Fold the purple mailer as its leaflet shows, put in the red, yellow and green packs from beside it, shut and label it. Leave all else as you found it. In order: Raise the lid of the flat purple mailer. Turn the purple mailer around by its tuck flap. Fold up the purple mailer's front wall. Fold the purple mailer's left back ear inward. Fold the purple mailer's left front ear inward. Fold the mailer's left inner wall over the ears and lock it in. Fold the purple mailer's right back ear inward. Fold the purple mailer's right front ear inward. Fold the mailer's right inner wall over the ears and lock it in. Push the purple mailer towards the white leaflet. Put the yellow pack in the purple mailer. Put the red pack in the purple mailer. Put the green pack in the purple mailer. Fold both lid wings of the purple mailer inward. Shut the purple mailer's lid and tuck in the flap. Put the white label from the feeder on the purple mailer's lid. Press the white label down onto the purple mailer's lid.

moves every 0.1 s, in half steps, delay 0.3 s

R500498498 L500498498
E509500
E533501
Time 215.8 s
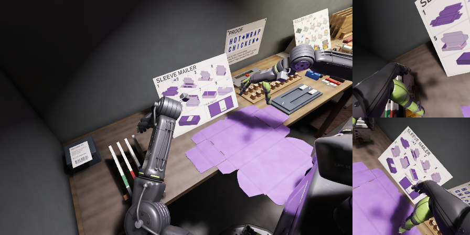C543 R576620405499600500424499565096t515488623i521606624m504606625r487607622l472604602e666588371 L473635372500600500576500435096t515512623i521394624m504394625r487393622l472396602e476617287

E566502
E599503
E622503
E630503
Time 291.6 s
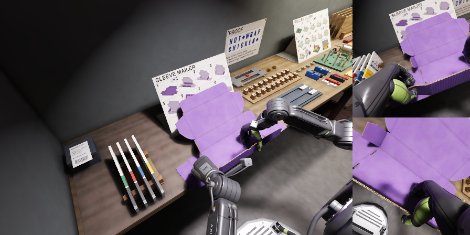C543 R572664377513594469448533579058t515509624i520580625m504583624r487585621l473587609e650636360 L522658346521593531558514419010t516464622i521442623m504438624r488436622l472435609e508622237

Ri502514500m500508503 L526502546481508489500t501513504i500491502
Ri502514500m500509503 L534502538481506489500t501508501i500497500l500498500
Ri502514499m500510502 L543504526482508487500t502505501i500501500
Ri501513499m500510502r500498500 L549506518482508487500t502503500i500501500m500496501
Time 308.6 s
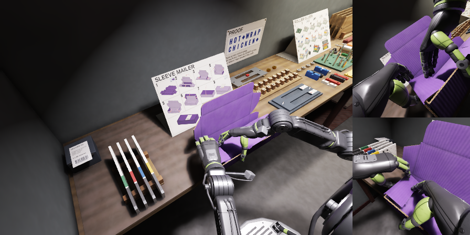C543 R546657362471591470428500569094t515493624i521603625m504601625r487601622l472601604e650640350 L524653362495581559507559420047t515485624i521423625m504424625r488422622l473420609e529636239

R480522470510498490500i501495501e468498496 L506500502t503495500
R476510475506498492500 L506500502
R478502479i501496502m500500501 L506500502
R480500480 L508500503t504495500
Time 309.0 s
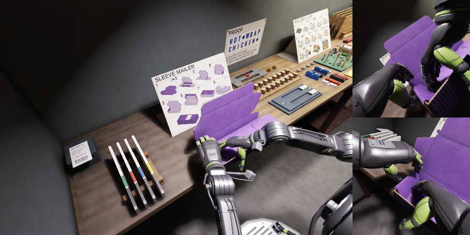C543 R543664356478595478428500569093t515493624i520602624m504601625r487601622l472601604e646640350 L524653363494581559507559420046t514485624i521423625m504424625r488422622l473420609e530637240

R478500479i506499501 L508500503t506495500
R479500482497496500500 Lt508494500
R485500487i509499501 Lt509494500
Ri509499501 Lt510494500
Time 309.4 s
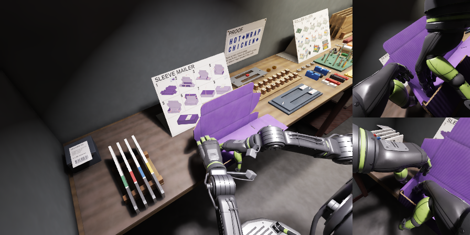C543 R539663353479596480429499571092t515493624i515600625m503601626r487601622l472601604e641640348 L525653363494581559507559419047t510485624i521423625m504424625r488422622l473420609e530637240

Lt510493500
Ri509499501 Lt511493500
Ri508500501 Lt512493500
R496500495i509500501 L504500505501502498500
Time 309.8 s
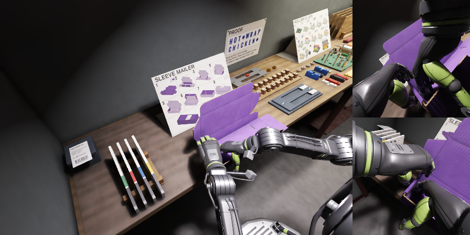C543 R538664353479596480430500571092t515493624i517600625m504601626r487601622l472601604e640640347 L525653363494581558507559419046t511485624i521423625m504424625r488422622l473420609e530637240

R499502502499496502500 L496500505501504498500t512493500
R502502504i510500500 L496504505501504498500t512492500
Ri509501500 L499512504t511492500
R498498499i508503499 L502516504t509492499
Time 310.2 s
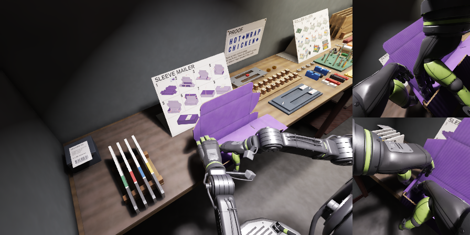C543 R538664353479596480430499571092t515493624i519599626m504601626r487601622l472601604e640640347 L524653363495581559505559419046t514485624i521423625m504424625r488422622l473420609e528636240

Ri507505498 L505518504
Ri507504498 L506520502t508495499
Ri506506497 L506524502
Ri506506497 L506526502t507497500
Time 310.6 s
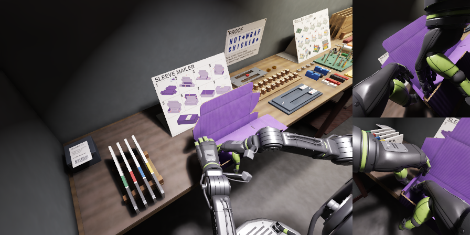C543 R539664354479596480430500571092t515493624i522599626m504601626r487601622l472601604e641640347 L523655363495581559505559419043t517481624i521423625m504423625r488422622l473420609e526635240

Ri506506497 Lt507499500
Ri506507496 Lt507500501
Ri506509495 Lt507501501m500504501
Ri505507495 Lt507501501
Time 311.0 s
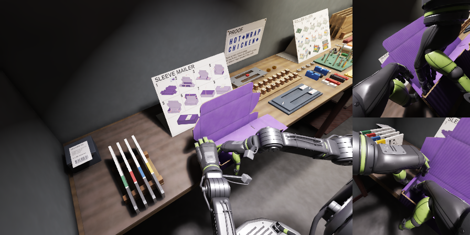C543 R539664354480596480430500571092t515493624i522600626m504601626r487601622l472601604e641640347 L523656363495579561504561421042t516479624i521423625m504421625r488422622l473420609e526635239

Ri505506497 L506526505t506502500m500504501
R494494498499496502500i505505499 L506534505t506502500m500505501
Ri504504500 L505538504
R494494501i504502501 Lt506501500m500505502
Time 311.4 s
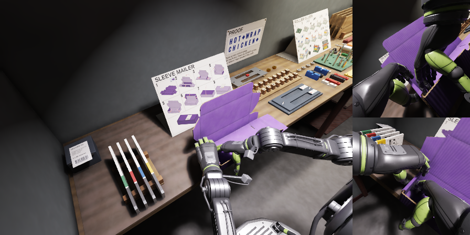C543 R539665353480596480430500571094t515493624i522603622m504601626r487601622l472601604e641640347 L523656363495579561504561421044t516481624i521423625m504421624r488422622l473420609e527635239

Ri504501501 L505536504t506502500m500506502
Ri504500501 Lm500507502
Lm500508502
Ri504500500 Lt505501501
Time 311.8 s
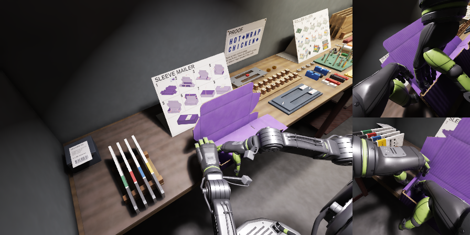C543 R539664353480596480429500571094t515493624i521604624m504601626r487601622l472601604e640640348 L523656363494578563504563422045t516482624i521423625m504420624r488422622l473420609e527635239

Ri504500500 Lt501497500i500502500m500502501r500504500l500504500
Lt500493500i500504500
Ri504500501 Lt500493499
Rt500503500i503497501m500498500r500497500l500498501 Lm501504501
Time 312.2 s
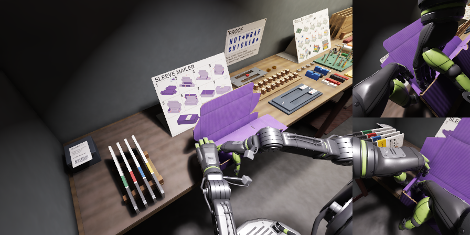C543 R539665353480596480429500571093t515493624i521602625m504601626r487601622l472601604e640640348 L523657363494578563504563422046t515483624i521424625m504420625r488423622l473421609e528635239

R502492504t500513500i501487500m500489499r500488500l500490504 L500518503
R508488509t500513500i500488500m500489500r500488500 L494504501t502499500i500499500m501505501
R517488515t500512500i499490500m500488500r500488500l500493503 L493490500t502501500i500498500
R523486517t500512500i499488500m500488500r500488500l500487501 L490480497t501502500m500504501
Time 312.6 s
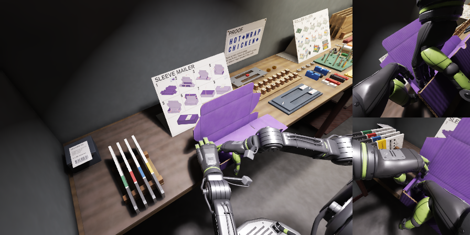C543 R539664353480596480429500570084t515498624i522597626m504597625r487597622l472597606e641640348 L523657363495578562504562422042t514479624i521427625m504416624r488426622l473424609e528635239

R526466509496498502500t500513500i500488500m500488500r500488500l500485501 L496470492490496497500t500503500i500498500
R528440499489498504500t500511500i500489500m500488500r500488500e513490529 L503462485483488493500t500504500i500498500m500503500r500496500l500496500
R534416500484498505500t500510500i500488500m500488500r500488500l500489500e512484541 L507458480479482492500i500498500
R532432507488500503500t500509500i500487500m500488500r500488500l500489500e510486530 L506468485482486494500
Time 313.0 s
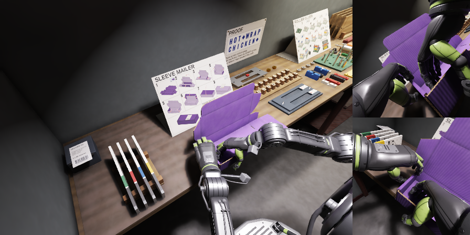C543 R543660356479595478428501570051t515514624i521580626m504581625r487580622l472580609e644640350 L521654362496582558506558419042t515480624i521425625m504421625r488426622l473424609e525634239

R518466506t500509500i500494500m500495500r500495500l500495500 L505484494
R504494501497500500500t500503500i500495500m500495500r500496500l500497500 L501498498497498500500
Ri500498500m500499500
Rt500505499i500494499m500497500l500498500
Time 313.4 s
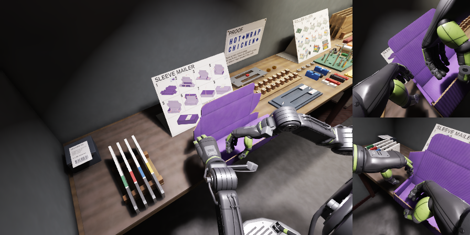C543 R548647356477593471428504569026t515526625i521567626m504567625r487567622l472568609e646637356 L522648359495588547517547414045t515483624i521423625m504423625r488423622l473420609e529637242

Rt500502500i500499500m500499500
R507488500499500502500t500506499i500497499m500498499 L504494498498498499500
R518470503496500502500t500499500i500502500m500499500 L504486491492494497500
R531462525498504503500 L508476486486490495500
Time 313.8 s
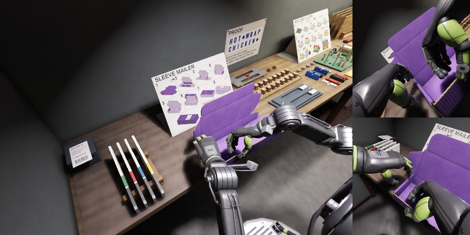C543 R548647356477592470428504569018t515530624i521563625m504565625r487565622l472567609e646637356 L522648359495588547517547414045t515483624i521423625m504423625r488423622l473420609e530637242

R549468566501512506500m500501500 L514470488480484493500
R563478593502518507500 L522472497474480491500
R574488599505520506500 L535482513471482489500
R583494593505520506500 L545492526471484489500
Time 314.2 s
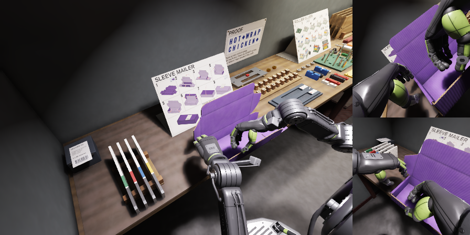C543 R554641363473591470431503572019t515529624i521564625m504564625r487565622l472567609e651636359 L523644356495592538525538411045t515483624i521423625m504423625r488422622l473420609e532639246

R592500585504518508500 L549498531471484489500
R597504577501516508500 L551498532469484487500e505496605
R601506572501514508500 L552498531469484487500e482482601
R598512572501512508500 L548502533471486489500e478474593
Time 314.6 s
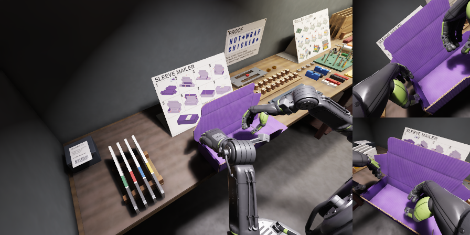C543 R571640384464590477442498581020t515529624i521565625m504565625r487565622l472567609e670633361 L532643360500598518540516410045t515483624i521423625m504423625r488422622l473420609e537643267

R591522575501512508500 L548508543476490489500e483470587
R582534580497508508500 L543516549482492491500e483470574
R573550583494504508500 L534524548488496493500e480472555
R561556579494502508500 L524530538494500495500e476476532
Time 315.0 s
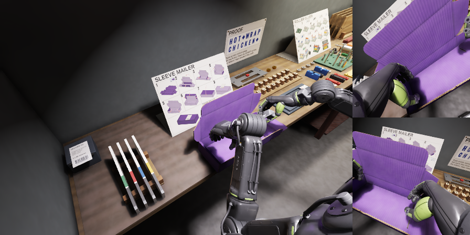C543 R592643400456588481450493586020t515529624i521565625m504565625r487565622l472567609e693624357 L544643368508600497549493413045t515483624i521423625m504423625r488422622l473420609e534638288

R549552566494500505500 L511534518e474484508
R532538544496500502500 L502528501e479494495
R513516519499500502500 L498514496e489498494
hold
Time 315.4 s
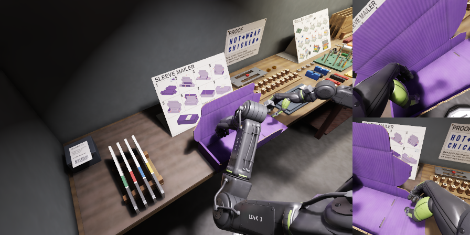C543 R606654417451584477451495587020t515529624i521565625m504565625r487565622l472567609e700617358 L550650376511599490550486415045t515483624i521423625m504423625r488422622l473420609e529632295

L500498497500500500500
hold
hold
hold
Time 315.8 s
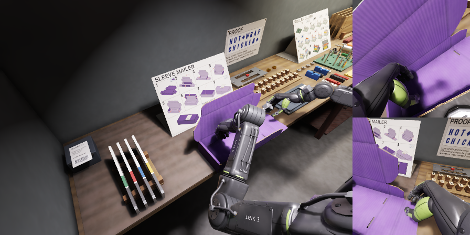C543 R607656420450584477451495587020t515529624i521565625m504565625r487565622l472567609e700617358 L550652376511599491550486415045t515483624i521423625m504423625r488422622l473420609e527632295

hold
R498496493 L496498495
hold
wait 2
Re504492505
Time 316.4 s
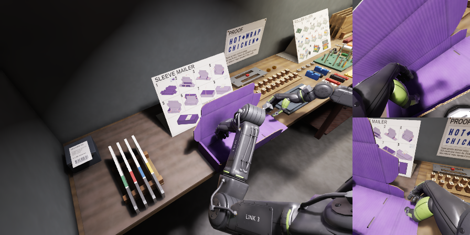C543 R607656420450584477451495587020t515529624i521565625m504565625r487565622l472567609e700617358 L549652375511599490550486415045t515483624i521423625m504423625r488422622l473420609e527632294

Re515470521
R500498497e522452531
Re520446534
Re515448533
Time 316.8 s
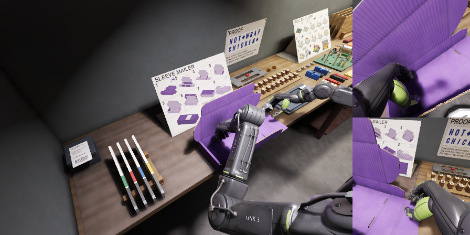C543 R607656420450584477451495587020t515529624i521565625m504565625r487565622l472567609e701615360 L549652375511599491550486415045t515483624i521423625m504423625r488422622l473420609e527632294

Re512452531
Re507456528
Re504458525
Re502460524
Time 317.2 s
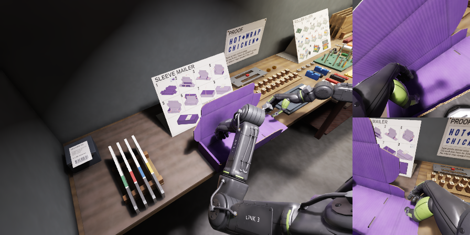C543 R607656420450584477451495587020t515529624i521565625m504565625r487565622l472567609e705603367 L549652375511599490550486415045t515483624i521423625m504423625r488422622l473420609e527632294

R501498496e501462523
Re499468519
Re497472518
Re497476515
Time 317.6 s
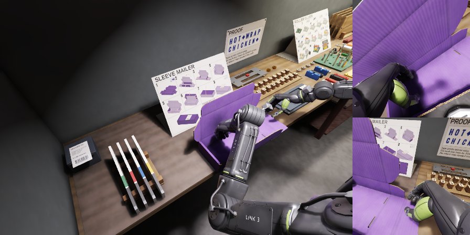C543 R607656420450584477452495587020t515529624i521565625m504565625r487565622l472567609e705595372 L549652375511599490550486415045t515483624i521423625m504423625r488422622l473420609e527632294

R500498497
hold
L500498497
hold
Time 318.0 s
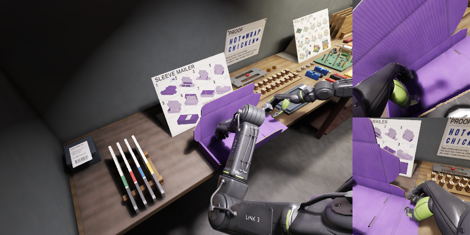C543 R607656420450584477452495587020t515529624i521565625m504565625r487565622l472567609e705590375 L549652375511599491550486415045t515483624i521423625m504423625r488422622l473420609e527632294

hold
L527494517489500492500e502480544
L552498534476502485500e503460577
L549528528479502487500e493462560
L532562511488500493500e493482520
L517558490494500495500e498502493
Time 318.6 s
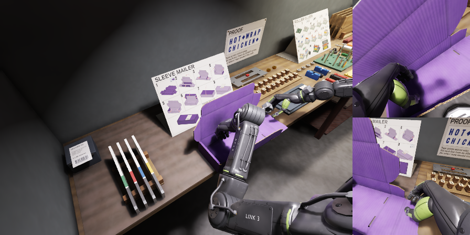C543 R607656419451584477451495587020t515529624i521565625m504565625r487565622l472567609e705590375 L553652378515598485549479415045t515483624i521423625m504423625r488422622l473420609e528628302

L512534477
L515514469
L518502469
L518498469
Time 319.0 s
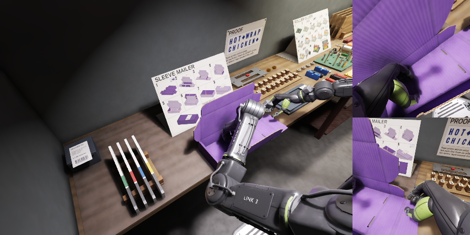C543 R607656420450584477451495587020t515529624i521565625m504565625r487565622l472567609e705590375 L560662379520595475547469417045t515483624i521423625m504423625r488422622l473420609e527627303

L516498472
L503496492t500501501
L488494513
L488494516
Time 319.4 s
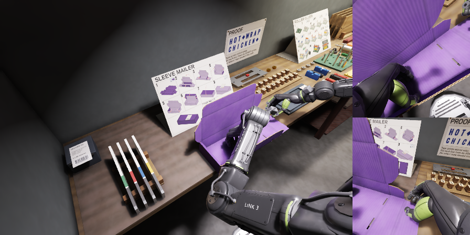C543 R607656420450584477452495587020t515529624i521565625m504565625r487565622l472567609e705590375 L564663373520595476547469417044t515483624i521423625m504423625r488422622l473420609e527630299

hold
hold
L500498497
L495498496502500501500
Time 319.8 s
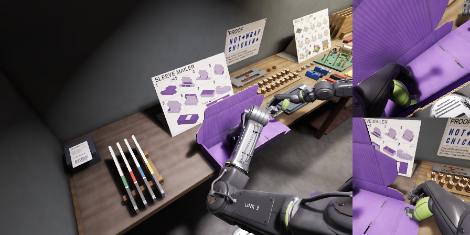C543 R607656420450584477452495587020t515529624i521565625m504565625r487565622l472567609e705590375 L563663375520595476547469417046t515484625i521423625m504423625r488422622l473420609e527629301

L475500497508500506500
L455502497516498509500
L442504495519498511500
L443506493517500510500
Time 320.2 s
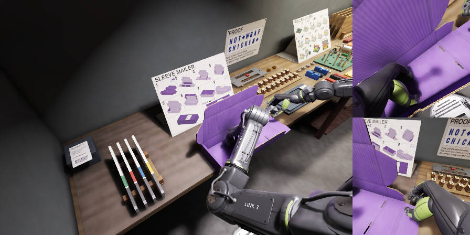C543 R607656420450584477451495587020t515529624i521565625m504565625r487565622l472567609e705590375 L562662375519595477547470417045t515484625i521423625m504423625r488422622l473420609e526629300

L467512491512500507500
L492516487
L507518483
L511520481
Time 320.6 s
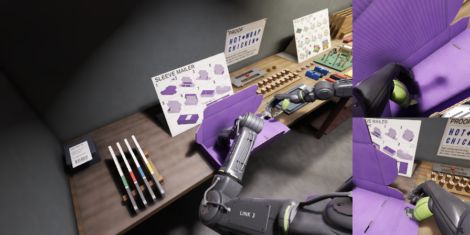C543 R607656420450584477451495587020t515529624i521565625m504565625r487565622l472567609e705590375 L550664375512599489550484415045t515484625i521423625m504424625r488422622l473420609e520629292

L510522483
Li500503500
L507522488494500498500
Li501505500m499501501
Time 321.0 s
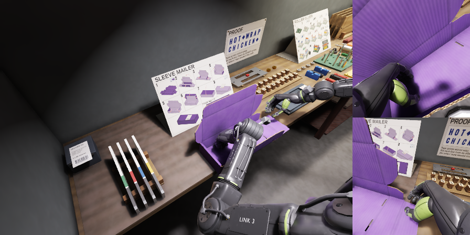C543 R607656420450584477452495587020t515529624i521565625m504565625r487565622l472567609e705590375 L551665374510599493550489414047t515484625i521420625m504422625r488422622l473420609e520630289

Lm499501502
R494498501 Li501505501
R474506518497498498500
R453512527494494495500 Li500504501m500502502
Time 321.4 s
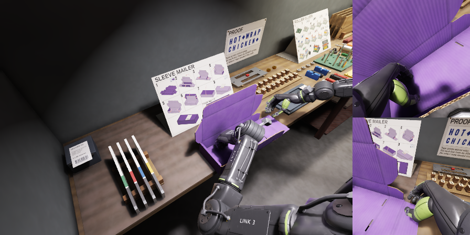C543 R607656420450584477452495587020t515529624i521565625m504565625r487565622l472567609e705590375 L551666374510599494551490414047t515484625i521421625m504422624r488422622l473420609e520631289

R444508498494494495500 Li500505500
R454502461 L505522486
R480494436500500500500
R501492424 Lm501500501
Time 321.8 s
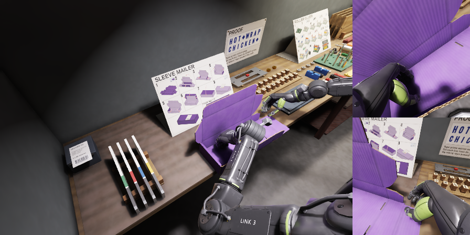C543 R600658423453584473449499586020t515529624i521565625m504565625r487565622l472567609e698595379 L551665374509599494551490414046t515484625i521423626m503423625r488422622l473420609e520631289

R496494420506504505500i500498500 Li500503499
R474496424513508509500
R452500440521514513500
R436502458524518515500i500497499 Li500498500
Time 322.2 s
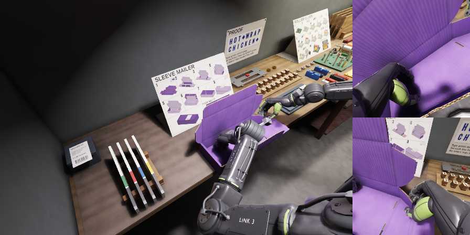C543 R597658412453584473449500586021t515529624i521566626m504565625r487565622l472567609e700596376 L551665374509599494551490414045t515484625i521424626m504423625r488422622l473420609e520631289

R433504483525520516500e454604441 Li500497500
R440506501524518515500 Lm500503502
R462504504514512508500i500501500
R490498500504504501500 Li500498501m500503503
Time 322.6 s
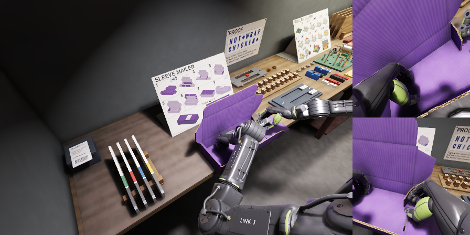C543 R586658399443582491460482590019t515529624i521563625m504565625r487565622l472567609e696617362 L551666373509599494550490414045t515484625i521426625m504422624r488422622l473420609e520631289

R524478495496494492500i500502501
R552458491492488484500m500501501 Lm500503503
R578444503495488474500 Lm500503502
R593444512500490466500 Li500499500m500503502
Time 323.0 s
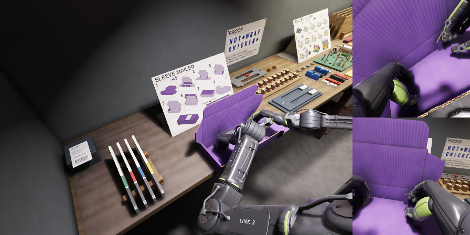C543 R581659400439579502467473591019t515529624i521563625m504564625r487565622l472567609e694621360 L551666373509599494550490414046t515484625i521424625m504422625r488422622l473420609e520631290

R603464501504494471500
R603490481504498481500
R585516458503498490500
R559532447
